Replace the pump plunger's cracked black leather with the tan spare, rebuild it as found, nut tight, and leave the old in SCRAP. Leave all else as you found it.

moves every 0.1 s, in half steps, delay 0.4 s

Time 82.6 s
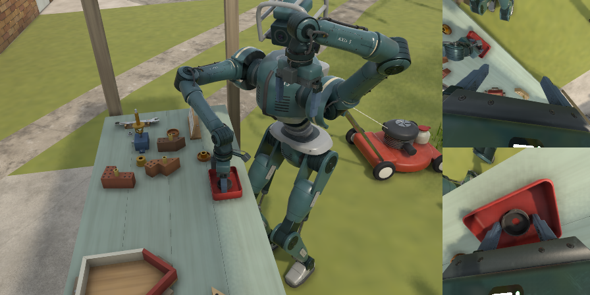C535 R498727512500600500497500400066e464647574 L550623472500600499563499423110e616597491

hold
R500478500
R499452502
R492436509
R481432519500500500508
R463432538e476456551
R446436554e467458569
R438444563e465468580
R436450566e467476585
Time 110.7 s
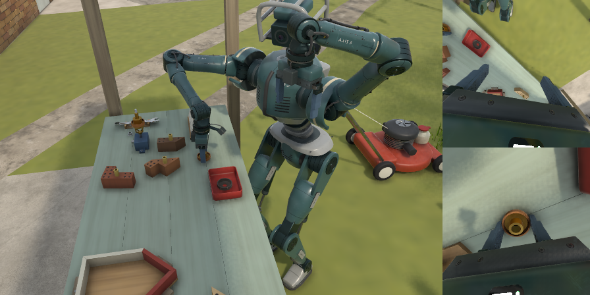C535 R476728559500600500496500400054e446647622 L550623470500600499563499422110e616597489

R463420515
R445420520
R435424526
R428430529
R426434530e514484546
R423438530e513486536
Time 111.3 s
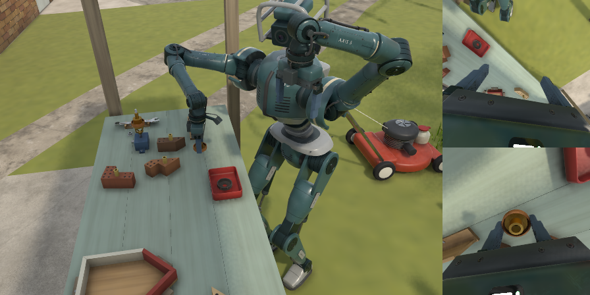C535 R471715560500600500496500400055e447642629 L550623470500600499563499422110e616597489

R420442531e512490531
R417446531
R417448531
R415452532
R414454534
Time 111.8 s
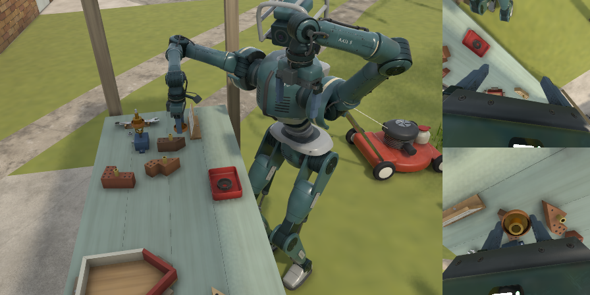C535 R452696568500600500496500400055e450638643 L550623470500600499563499422110e616597489

R411458535
R411464535
R415478532
R423490530e496492483
R444508522502500501500
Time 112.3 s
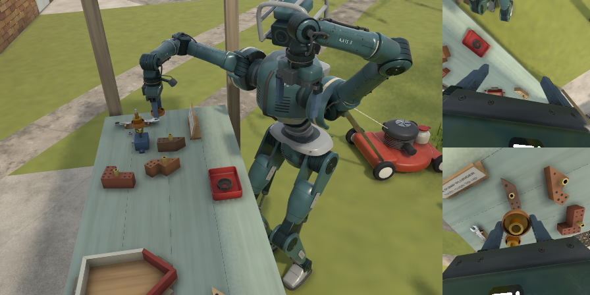C535 R429682577500600500497500400055e452637648 L550623470500600499563499422110e616597489

R468518511
R486518503
hold
hold
hold
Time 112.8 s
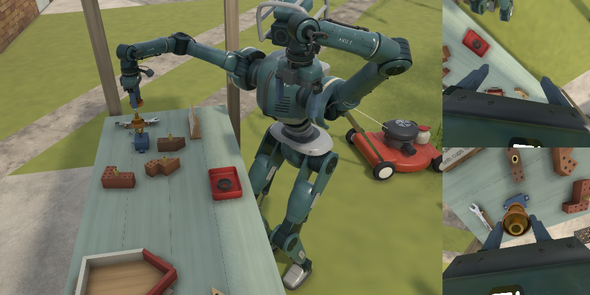C535 R408677585500600500497500400055e451636645 L550623470500600499563499422110e616597489

hold
hold
R500510500
R500522500
R500530500
R500530500
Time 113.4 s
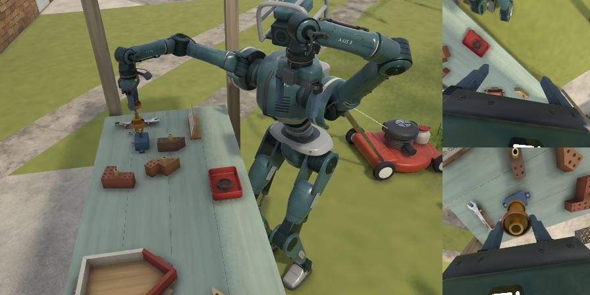C535 R406680585500600500497500400055e451637644 L550623470500600499563499422110e616597489

R500528500
R500530500
R500532500
R500528500
R500518500
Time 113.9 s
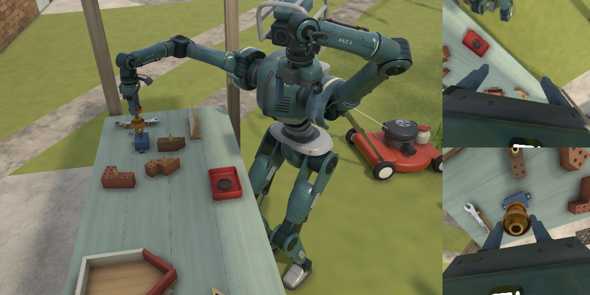C535 R406686585500600500497500400055e451639645 L550623470500600499563499422110e616597489

R500506500500500500512
hold
hold
hold
hold
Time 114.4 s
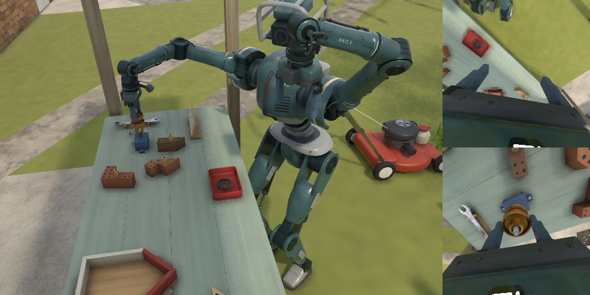C535 R406693585500600500496500400055e450642646 L550623470500600499563499422110e616597489

hold
R501476498
R500450500
R499426502500498500500
R498412503500498500469e506464487
R495400509500498500500
R489400514500496500500
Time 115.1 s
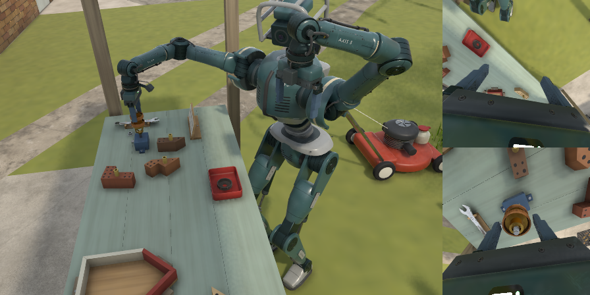C535 R406691585500600500496500400067e450641646 L550623470500600499563499422110e616597489

R480414525500496500500
R471436536500496500500
R463478545500496500500
R460518550500496500500
R460558550502496501500
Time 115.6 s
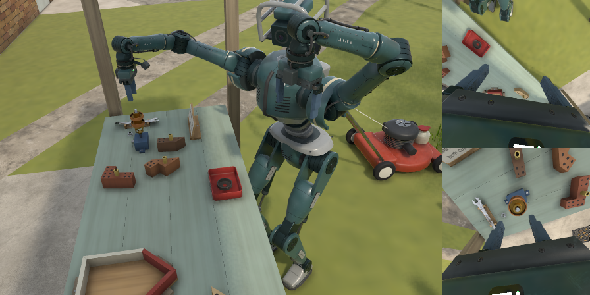C535 R405669586500600500498500400053e452632642 L550623470500600499563499422110e616597489

R463582545502496501500
R471594536500494500500
R476598528500494500500e498532522
R481600523500494500500
R486602519
